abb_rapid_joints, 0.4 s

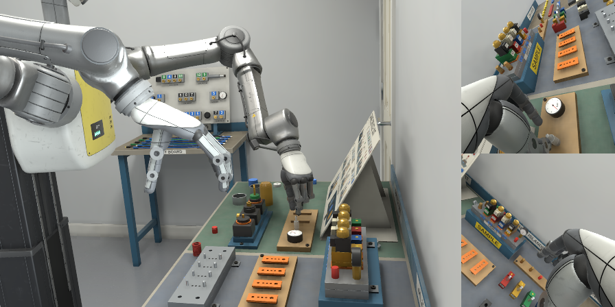R joints 66 125 -73 126 -86 40 -156, 422 -449 306, 0 0 -100, 100 0 0, 104, tips 9 -10 133, 25 112 135, 7 113 135, -11 113 131. L joints 93 41 -122 103 51 -8 44, 613 15 79, 0 0 -100, -34 94 0, 10, tips 15 -32 134, 16 -70 135, 7 -47 80, -11 -43 71. Torso joints 809. Base. Camera 570 -1200 535, -9 97 -24, 99 8 -8
T_ROB_R: MoveAbsJ [65.5,125.1,-73.4,125.9,-85.7,40.0,-156.5], vmax, fine, tool0;
T_ROB_R: g_MoveTo 103.7;
T_ROB_R: Set_thumb [8.8,-10.0,133.1];
T_ROB_R: Set_index [24.9,112.3,134.9];
T_ROB_R: Set_middle [6.5,112.7,135.3];
T_ROB_R: Set_ring [-11.4,113.1,131.3];
T_ROB_L: MoveAbsJ [93.1,40.7,-121.8,103.4,51.3,-7.5,44.0], vmax, fine, tool0;
T_ROB_L: g_MoveTo 10.2;
T_ROB_L: Set_thumb [15.5,-31.9,134.5];
T_ROB_L: Set_index [16.3,-69.9,135.2];
T_ROB_L: Set_middle [7.2,-46.6,79.7];
T_ROB_L: Set_ring [-10.5,-43.3,71.5];
Set_torso [809.4];
Set_base [0.0,0.0,0.0];

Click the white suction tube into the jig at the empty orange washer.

T_ROB_R: MoveAbsJ [65.5,125.0,-73.4,125.9,-85.8,40.0,-156.4], vmax, fine, tool0;
T_ROB_L: MoveAbsJ [92.9,40.9,-121.8,103.4,51.2,-7.4,43.9], vmax, fine, tool0;
T_ROB_L: g_MoveTo 10.5;
T_ROB_L: Set_thumb [15.3,-31.9,134.5];
T_ROB_L: Set_index [16.2,-69.8,135.1];
T_ROB_L: Set_middle [7.1,-46.7,79.9];
T_ROB_L: Set_ring [-10.6,-43.6,71.3];
Set_base [-0.1,-0.1,0.0];
